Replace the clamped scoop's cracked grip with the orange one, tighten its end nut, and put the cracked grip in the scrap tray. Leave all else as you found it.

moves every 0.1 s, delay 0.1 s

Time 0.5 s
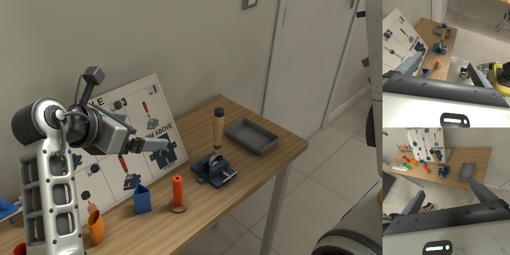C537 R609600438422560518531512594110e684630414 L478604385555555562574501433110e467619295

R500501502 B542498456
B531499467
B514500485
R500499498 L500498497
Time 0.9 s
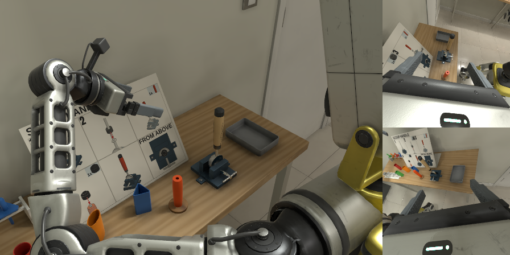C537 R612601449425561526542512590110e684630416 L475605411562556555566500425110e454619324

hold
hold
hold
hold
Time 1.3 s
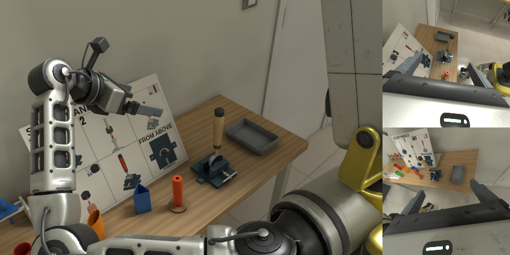C537 R612600448425561526541512590110e684630416 L475604410562556555566500425110e453619324

hold
R493503502500499501460 L503501502499501502460
R485508505501497503460 L507504505499502505460
R473515509502494506460 L514507510498503509460
R462520511503491508480 L520509514496505513486
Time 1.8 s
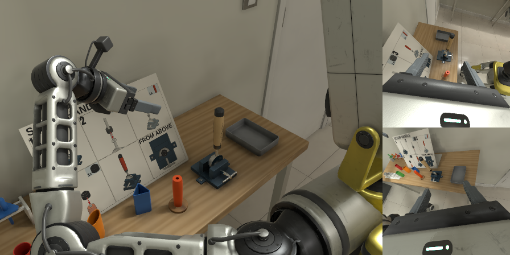C537 R608602449423559525539512591070e684630415 L477605411561558554565502424070e454619326

R454524510503490510500 L524510516495506515500
R451526508503489511500 L525511517494507516500
R450526506504489511500 L525511517494507516500
R450526503504489511500 L525511518494508515500
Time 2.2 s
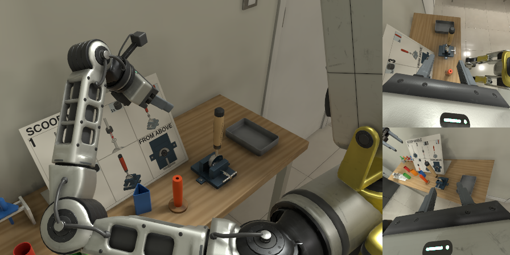C537 R590612453413547515524513596050e684632415 L486609417551573545557509419056e455615337

R450527500504489511500 L525512517494508515500
R452527497504489511500 L524511517494508515500
R461522496503492509500 L520508514495507512500
R471517496502494507500 L516506510496505509500
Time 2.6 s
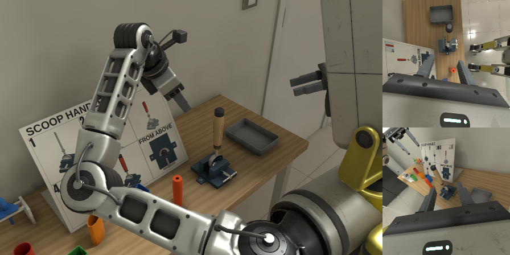C537 R569623453406533502506510599050e682625420 L497614424538587532545513411056e461609351

R476514495502494506500 L512505508496504507500
R477513496502495505500e484464520 L512505508496504507500
R476515496502496505500e480473521 L513505509496505507500e512487515
R474517493502495506500e476485524 L515506510496505508500e513483513
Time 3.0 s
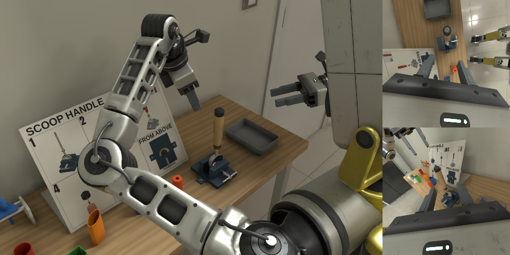C537 R557629451403524495497507600050e678610427 L503616429529593524537512408056e466605359

R473516492502494506500e475495524 L515506510496505508500e514482514
R473516491502494506500e473502524 L515506510496505508500e516482514
R474516489502494506500e471498523 L515506510495506508500e519484516
R474516488502494506500e465490523 L515505511495506508500e522486519
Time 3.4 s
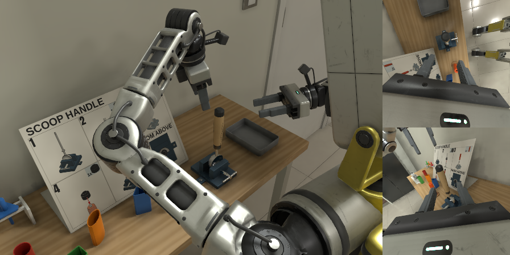C537 R546637448402517487488504599050e667607438 L509619433519597516528510404056e472597365

R477514491502495505500e464487520 L517506512494507509500e526483519
R483511494502497504500e470489514 L519507513493507510500e532482521
R489507496501499503500e480493509 L518506512494507509500e532485519
R494503498e489496505 L513504508496505506500e523489512
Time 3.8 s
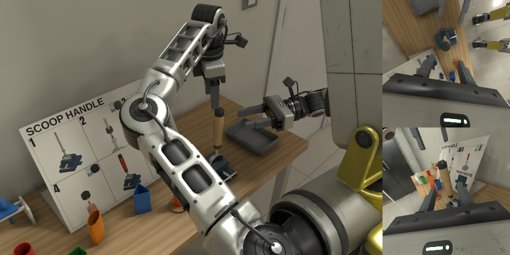C537 R536643444402510480480501598050e653602446 L516622438507600505517504402056e483590373

R498502499500499501500e495498502 L506502504498503504500e513493506
R499501499e498497501 L502501502499501502500
Re496497501 L501501501
hold
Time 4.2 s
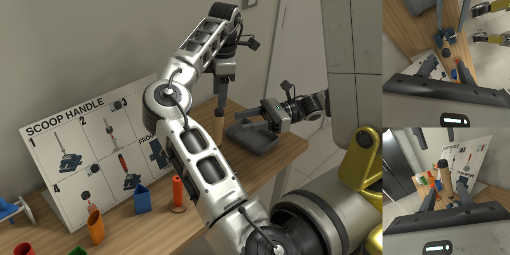C537 R535644443402508479479500598050e649601447 L520623440500600500512500401056e490587377

L500500500500500500500
hold
hold
hold
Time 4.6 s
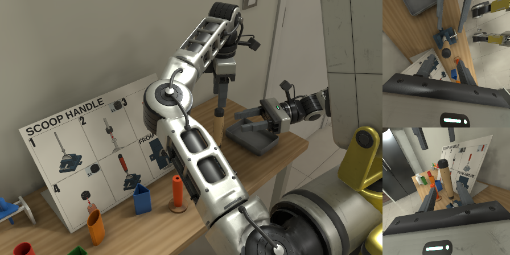C537 R535644443403508479479500598050e648601448 L520623440500600500512500401056e491587377

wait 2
L501506500
L501512500
L501520501
L501524501
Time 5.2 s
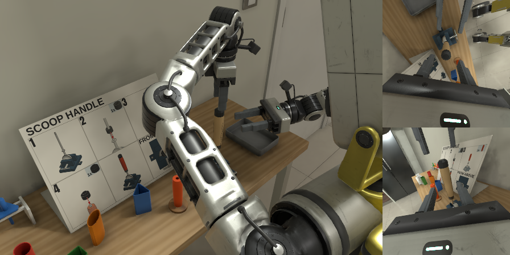C537 R535644443403508479479500598050e649601448 L521626440500600500512500401056e490589377

L501522500
L501516500
L500508500
hold
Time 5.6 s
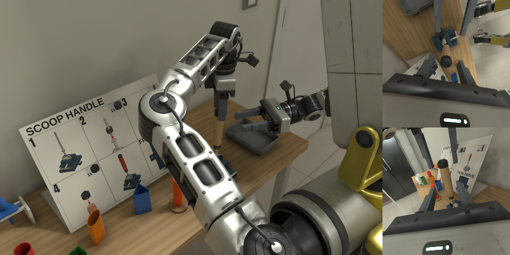C537 R535644443403508479479500598050e649601448 L521635441500600500512500401056e488593378

hold
L500500500500500500460
L500500500500500500460
L500500500500500500460
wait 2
L500500500500500500486
